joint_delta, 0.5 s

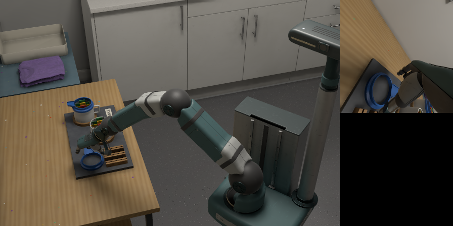R joints 85 45 88 5 -32, 115 -679 75, -31 -18 -93, 51 -86 0, 68, tips 15 -10 124, 16 103 125, 6 43 74. Torso joints 591. Base. Camera 1169 506 1496, -63 -46 -62, -58 81 -2

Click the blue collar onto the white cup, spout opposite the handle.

R499509502485490501t500500500i500501500m500500500 B500500500
